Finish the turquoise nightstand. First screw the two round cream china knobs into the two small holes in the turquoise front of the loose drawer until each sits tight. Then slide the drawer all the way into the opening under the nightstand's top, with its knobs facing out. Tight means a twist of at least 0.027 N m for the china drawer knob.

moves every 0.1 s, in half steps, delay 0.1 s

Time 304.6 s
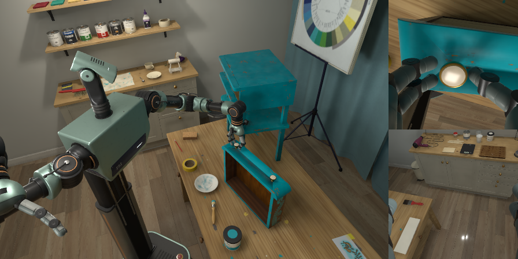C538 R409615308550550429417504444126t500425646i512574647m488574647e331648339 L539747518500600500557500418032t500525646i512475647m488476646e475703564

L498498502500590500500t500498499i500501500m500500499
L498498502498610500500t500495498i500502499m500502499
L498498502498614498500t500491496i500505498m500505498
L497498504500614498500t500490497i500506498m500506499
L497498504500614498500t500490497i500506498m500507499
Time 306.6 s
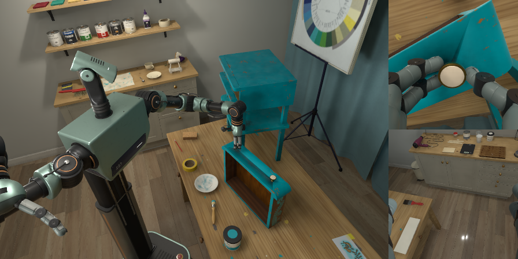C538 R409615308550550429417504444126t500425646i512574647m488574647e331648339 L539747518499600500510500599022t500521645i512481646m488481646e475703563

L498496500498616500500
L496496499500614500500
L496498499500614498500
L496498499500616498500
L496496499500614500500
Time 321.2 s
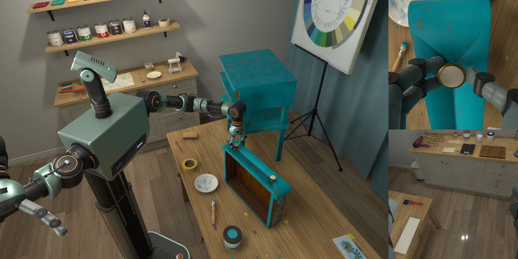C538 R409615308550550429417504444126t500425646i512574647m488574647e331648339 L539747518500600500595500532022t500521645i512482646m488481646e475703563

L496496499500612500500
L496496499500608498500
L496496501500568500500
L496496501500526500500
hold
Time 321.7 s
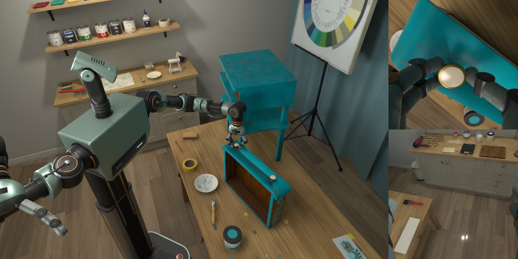C538 R409615308550550429417504444126t500425646i512574647m488574647e331648339 L539747518499600500589501454022t500521645i512482646m488481646e475703563

hold
L496496501500496500500t500493498i500505499m500505499
L496496501500492500500t500497500i500502500m500502500
L496496501500486500500t500501500i500499500m500499500
L498498502500476500500t500502500i500498500m500498500
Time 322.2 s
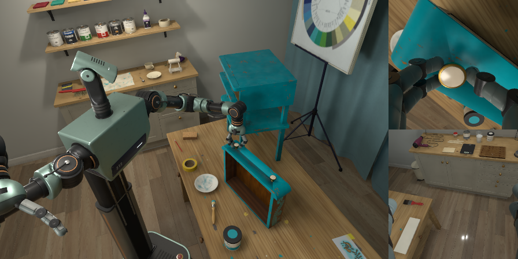C538 R409615308550550429417504444126t500425646i512574647m488574647e331648339 L539747518499600500590501456024t500522646i512481646m488480646e475703563

L498498502500444500500t500503500i500496500m500496500
L498498502500410500500
L498498502500392500500
L498498502500388500500i500497500
L498498502500388500500t500501500m500499500
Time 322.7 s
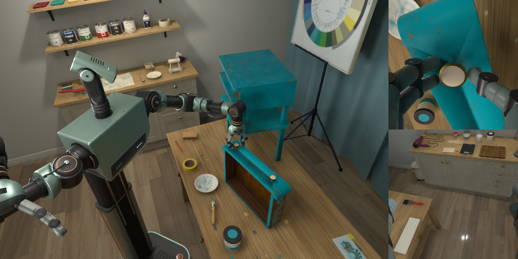C538 R409615308550550429417504444126t500425646i512574647m488574647e331648339 L539747518500600500597501524031t500525646i512478646m488476646e475703563

L498500502500388500500i500498500m500498500
L498500500500388500500t500501500
L498498500500386500500t500501500i500499500
L498498502500388502500
L498498502500388502500
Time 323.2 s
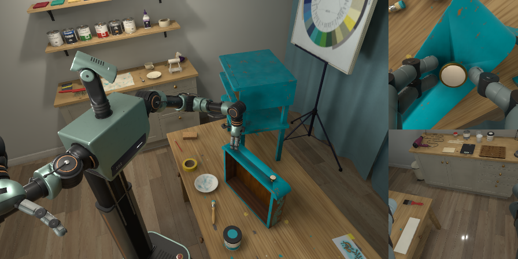C538 R409615308550550429417504444126t500425646i512574647m488574647e331648339 L539747518500600500531500595034t500526646i512475646m488475646e475703564

L500498502500388500500
L498498502502388500500
L498498502500386500500
L498498502500386500500
L498498502500390500500
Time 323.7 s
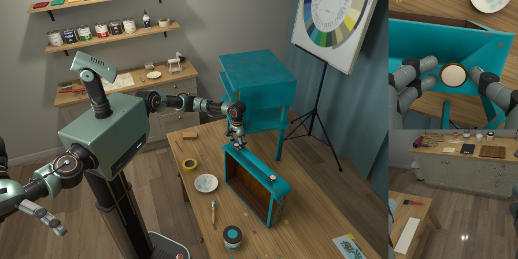C538 R409615308550550429417504444126t500425646i512574647m488574647e331648339 L539747518500600500435500576034t500526646i512475646m488475646e475703563

L498498502500388502500
L498498502500386502500
L498498502500388500500
L498498500500388500500
L498498502500390500500
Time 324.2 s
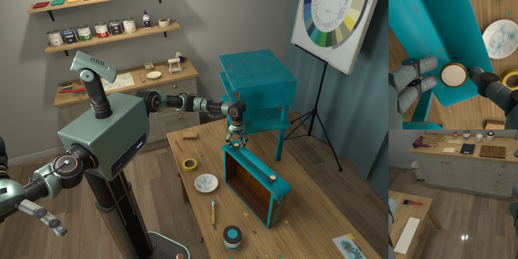C538 R409615308550550429417504444126t500425646i512574647m488574647e331648339 L539747518500600500401499484034t500526646i512475646m488475646e475703563

L498500502500390500500
L498498502502390500500
L498498502500388500500
L498498500500388500500
L498498502500390500500
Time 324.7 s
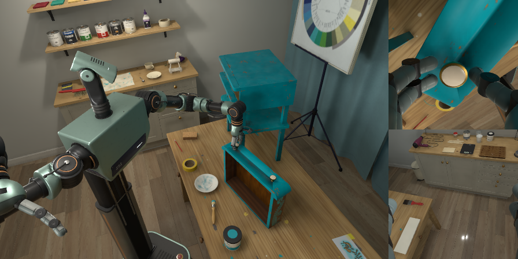C538 R409615308550550429417504444126t500425646i512574647m488574647e331648339 L539747518500600500462500408034t500526646i512475646m488475646e475703564

L498498502500388500500
L498498502500388500500
L498500502500396502500
L498500502500434502500
L500498500500476500500
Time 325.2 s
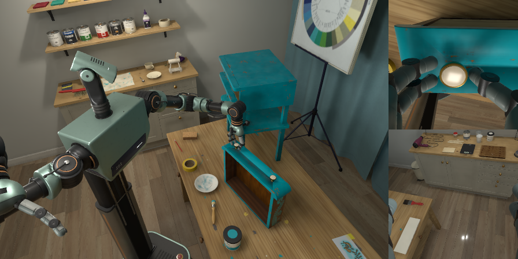C538 R409615308550550429417504444126t500425646i512574647m488574647e331648339 L539747518499600499554500416034t500526646i512475646m488475646e475703564

hold
L498498502
L498498502500500500500
L498498502t500495500i500504500m500504500
L498498502500504500500t500494500i500505500m500505500
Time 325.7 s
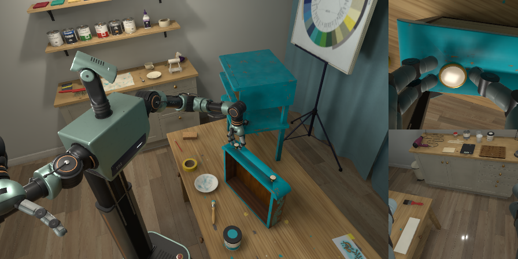C538 R409615308550550429417504444126t500425646i512574647m488574647e331648339 L539747518500600499558500419034t500526646i512475646m488475646e475703563

L498498502500516500500
L498498502500552500500t500498499i500500499m500501500
L498498502500590500500t500495498i500501499m500501499
L498498502500608498500t500491497i500504499m500504499
L495498503498612498500t500489496i500506498m500506498
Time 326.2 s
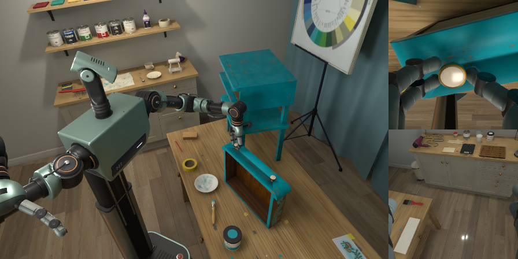C538 R409615308550550429417504444126t500425646i512574647m488574647e331648339 L539747518499600500515500401025t500522645i512479646m488479646e475703563

L497498504500612500500m500506498
L497498504500614500500t500489497i500506499m500507498
L497498504498614500500
L499498504498614498500t500490497
L499498504500612498500
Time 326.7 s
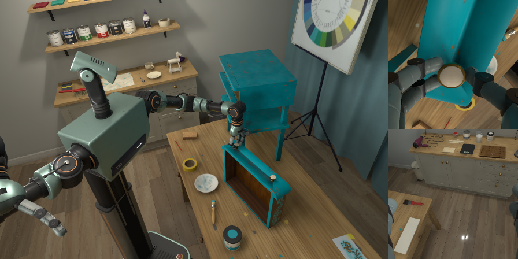C538 R409615308550550429417504444126t500425646i512574647m488574647e331648339 L539747518499600499423499436023t500520645i512481646m488480646e475703563

L498498502500612500500
L498498502500614500500
L500498502500614500500t500491497
L500498502500614500500t500492497i500505499m500506499
L498498500498614500500
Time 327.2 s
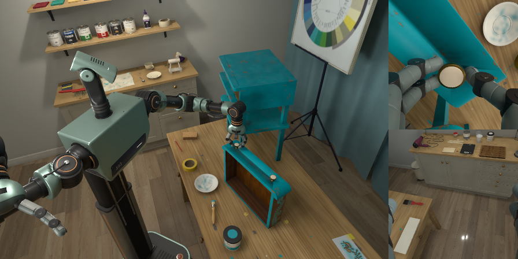C538 R409615308550550429417504444126t500425646i512574647m488574647e331648339 L539747518499600500405499532022t500520645i512481646m488480646e475703563

L498498500498614500500i500504499
L500498500500612498500m500504499
L500498500500614498500i500503499
L500498498498614500500t500492498
L500498498498614500500
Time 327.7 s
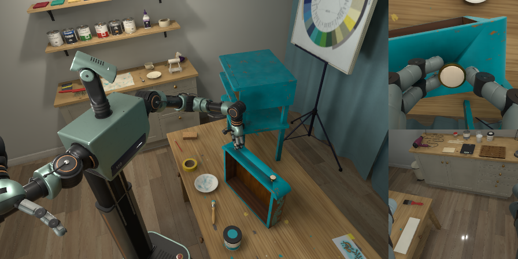C538 R409615308550550429417504444126t500425646i512574647m488574647e331648339 L538747518500600500480500598023t500521645i512481646m488480646e475703563

L500498498500612500500
L498498498500612498500t500493497m500503499
L498498498498612500500i500503499
L498498498498612500500t500494498i500502499
L498498498500612500500t500493498i500503499m500504499
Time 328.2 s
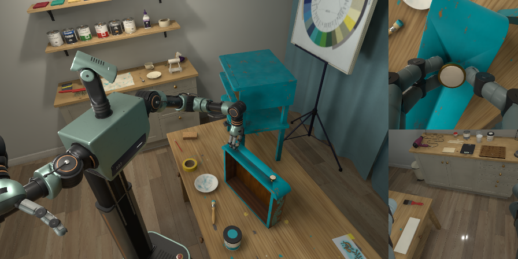C538 R409615308550550429417504444126t500425646i512574647m488574647e331648339 L539747518499600500574501568023t500521645i512481646m488480646e475703563

L496498497500612498500t500491497i500505498m500505498
L496498497498616498500t500490497i500506498m500506498
L496498499498616500500m500507498
L496498499500606500500i500506498
L496498499500568500500
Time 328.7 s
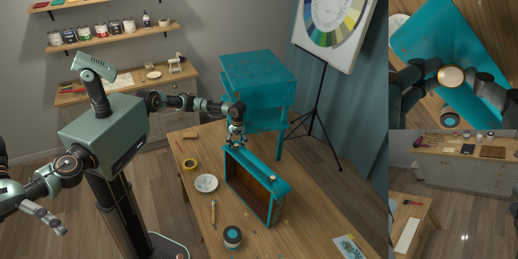C538 R409615308550550429417504444126t500425646i512574647m488574647e331648339 L539747518500600500596500472022t500520645i512481646m488480646e475703563

L496496499500526500500
hold
hold
L496498501500496500500t500493498i500504499m500505499
L496498501500492500500t500498500i500501500m500502500
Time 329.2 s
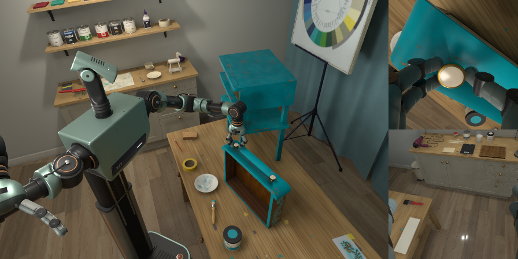C538 R409615308550550429417504444126t500425646i512574647m488574647e331648339 L539747518499600500589500454022t500520645i512481646m488480646e475703563

L496496501500488500500t500501500i500499500m500499500
L496498501500478500500t500502500i500498500m500498500
L498498502500444500500t500503500i500496500m500496500
L498498502500410500500i500496500
L498498502500390500500t500502499i500498500
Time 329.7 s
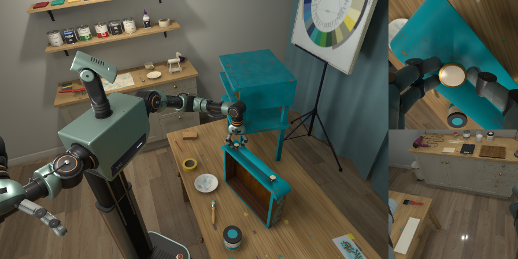C538 R409615308550550429417504444126t500425646i512574647m488574647e331648339 L539747518499600500599501483029t500524646i512478646m488477646e475703563

L498498502500386500500t500502499i500499500
L498498502500386500500i500499501m500499500
L500500502500390500500t500501500m500499500
L500500500500386500500i500498500
L498498500500388502500i500499500m500499500
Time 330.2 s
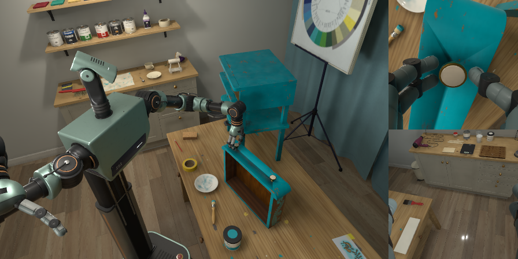C538 R409615308550550429417504444126t500425646i512574647m488574647e331648339 L539747518500600500566500575033t500526645i512476647m488475647e475703564

L498498502500388502500
L498498502500388500500
L498498502502388500500
L498498502500386500500
L498498502500388500500
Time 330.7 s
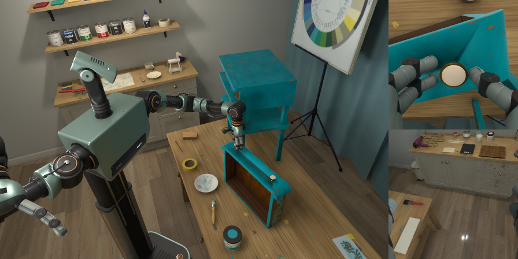C538 R409615308550550429417504444126t500425646i512574647m488574647e331648339 L539747518500600500470500595034t500526645i512475647m488475647e475703563

L498498502500390500500
L498498500500390502500
L498498502500388502500
L498498502500388500500
L498498502500388500500
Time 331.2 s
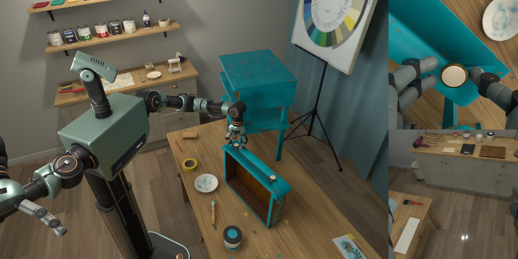C538 R409615308550550429417504444126t500425646i512574647m488574647e331648339 L539747518499600500403499525034t500526645i512475647m488475647e475703563

L498498502500388500500
L498498502500388500500
L498500502502388500500
L498500502500388500500
L498498500500390500500
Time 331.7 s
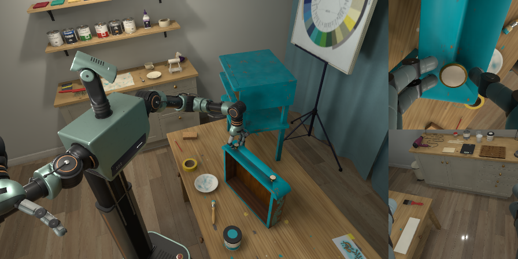C538 R409615308550550429417504444126t500425646i512574647m488574647e331648339 L539747518500600500428500430034t500526645i512475647m488475647e475703563

L498498502500388500500
L498498502500386500500
L498498502500386500500
L498498502500386502500
L498498502500396502500
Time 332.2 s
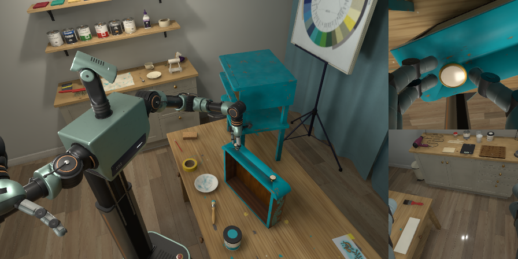C538 R409615308550550429417504444126t500425646i512574647m488574647e331648339 L539747518500600500523500403034t500526645i512475647m488475647e475703564

L498498502500434500500
hold
hold
hold
L498498500500504500500t500496500i500505500m500505500
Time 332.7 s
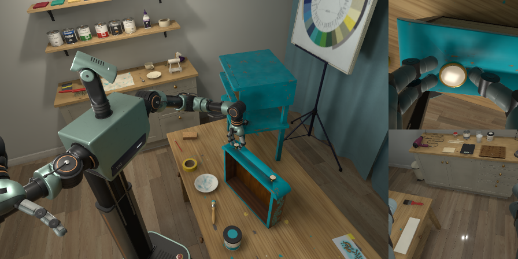C538 R409615308550550429417504444126t500425646i512574647m488574647e331648339 L539747518500600499558500419034t500526645i512475647m488475647e475703564

L500498500500516500500
L500500502500552500500t500496500i500505500m500505500
L498500502500590500500t500499500i500501500m500501500
L496498501500608500500t500495499i500503499m500503499
L498498502500614498500t500491497i500506498m500506498
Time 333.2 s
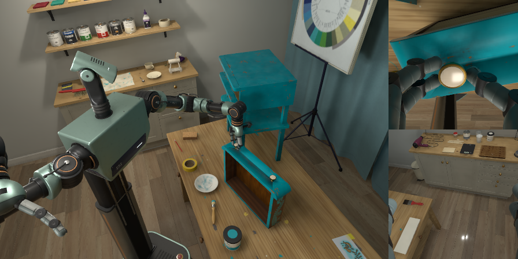C538 R409615308550550429417504444126t500425646i512574647m488574647e331648339 L539747518499600500516500401026t500523645i512480647m488479647e475703563

L498498502498612498500t500490497i500507498m500508498
L497498504498614500500m500507498
L497496504500614500500t500490497i500507498m500507498
L500496502500614500500
L500498502500614498500
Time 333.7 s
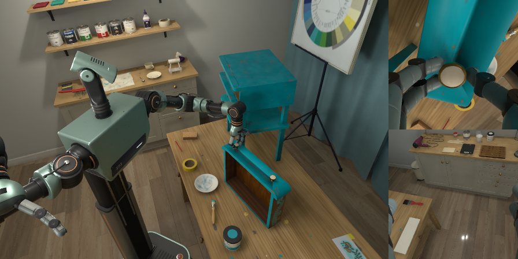C538 R409615308550550429417504444126t500425646i512574647m488574647e331648339 L539747518499600500424499435023t500521645i512481646m488481646e475703563

L498498502498616498500m500507498
L498496502498614500500
L498496500500614500500
L500498500500612498500
L500496500500612498500
